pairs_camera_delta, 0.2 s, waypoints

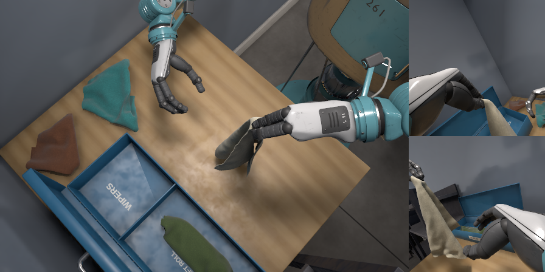R -31 -86 771, 66 70 28, -58 71 -40, 52, tips 15 13 124, 21 80 125, 4 80 125. L 90 -17 550, -63 11 77, 76 -12 64, 0, tips 14 -36 126, 18 -48 125, 4 -48 126. Base. Camera 1773, 1 -29 -96

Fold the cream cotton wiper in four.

R: grip=+1 thumb thumb_x=+0 thumb_y=+0 thumb_z=+0 index index_x=+0 index_y=+0 index_z=+0 middle middle_x=+0 middle_y=+0 middle_z=+0 | L: position x=+0 y=+0 z=+0 grip=+1 thumb thumb_x=+4 thumb_y=-23 thumb_z=-8 index index_x=+1 index_y=+12 index_z=-5 middle middle_x=+1 middle_y=+5 middle_z=-3 | base forward=+0 left=+0 turn_left=+0.0
